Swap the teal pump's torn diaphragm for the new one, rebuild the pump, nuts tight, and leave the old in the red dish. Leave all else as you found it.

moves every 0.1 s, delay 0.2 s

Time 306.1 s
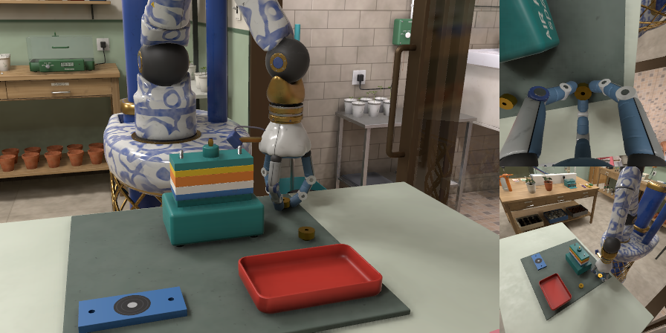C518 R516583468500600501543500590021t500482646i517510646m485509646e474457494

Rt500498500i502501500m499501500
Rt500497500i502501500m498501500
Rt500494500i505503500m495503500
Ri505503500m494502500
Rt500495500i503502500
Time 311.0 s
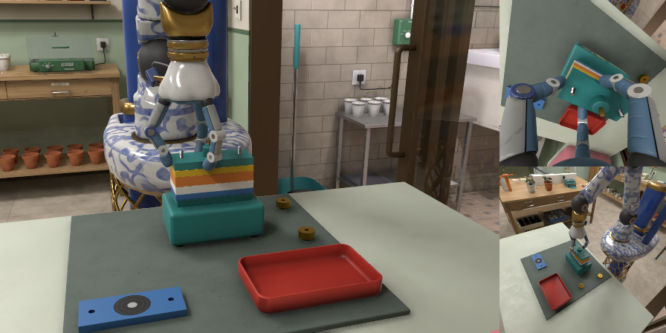C518 R478555440500600500596500529058t500463646i532518646m468518646e456449506

R499494500
R500490500501500499500
R500484500
R500481500
R500485500
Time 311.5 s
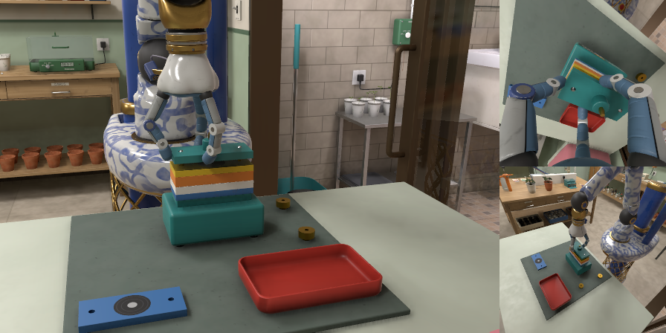C518 R478551440501600501596499529058t500463646i532518646m468519646e456448507

R500491500499500501500
R500496500
hold
hold
R496494499
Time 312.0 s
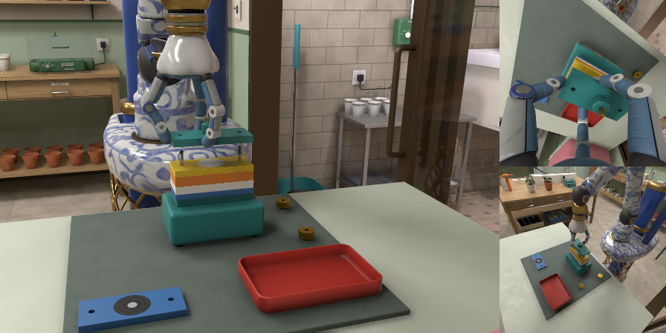C518 R478546440500600500596500529058t500463646i532518646m468519646e456447510

R490487497
R478479492
R465476488
R455482486
R452494485i482492494
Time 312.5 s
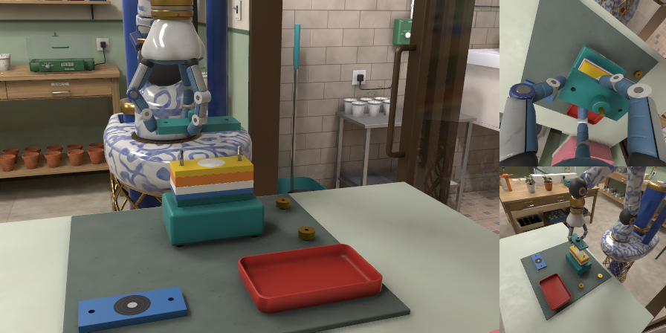C518 R471539438500600500596500529058t500463646i532518646m468519646e455447512

R456514485
R461533486
R470549490
R478559493
R487562496e487516470
